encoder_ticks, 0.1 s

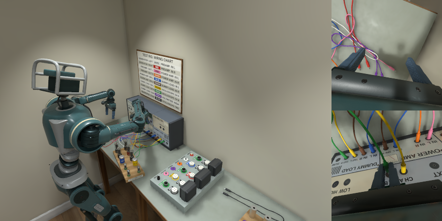R joints 77 -1 -79 59 52 -82 63, 607 40 974, 40 -3 -91, 6 100 0, 11. L joints 58 56 -53 82 76 -108 22, 460 394 958, -21 -1 -98, -2 100 0, 98. Torso joints 446. Base. Camera -243 -1115 1779, 60 66 -44, 73 -68 -2
2923,2032,1153,2722,2635,1112,2767,11,2708,2683,1447,2983,2911,819,2293,98,446,0,0,2048

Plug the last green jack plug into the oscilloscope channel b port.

2937,2021,1138,2682,2654,1135,2750,0,2708,2683,1447,2982,2910,819,2293,98,446,0,0,2048
